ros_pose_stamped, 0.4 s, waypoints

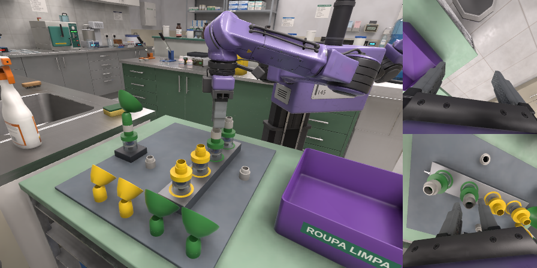R 299 -508 154, 0 -1 -100, 99 -15 0, 34. L 423 18 282, 0 0 -100, 0 100 0, 94. Base. Camera 810 -666 371, -88 19 -44, 20 98 4
right_pose: {position: {x: 0.2992, y: -0.5084, z: 0.1542}, orientation: {x: 0.758, y: 0.652, z: -0.002, w: 0.002}}
right_gripper: {position: 0.0345}
left_pose: {position: {x: 0.4235, y: 0.0178, z: 0.2824}, orientation: {x: 0.000, y: 1.000, z: 0.000, w: 0.000}}
left_gripper: {position: 0.0940}
base: {forward: 0.0000, left: 0.0000, turn_left: 0.000}

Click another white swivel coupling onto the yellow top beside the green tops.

right_pose: {position: {x: 0.3387, y: -0.4705, z: 0.1668}, orientation: {x: 0.677, y: 0.736, z: 0.001, w: 0.000}}
left_pose: {position: {x: 0.4233, y: 0.0180, z: 0.2822}, orientation: {x: 0.000, y: 1.000, z: 0.000, w: 0.000}}
base: {forward: 0.0001, left: 0.0000, turn_left: 0.000}
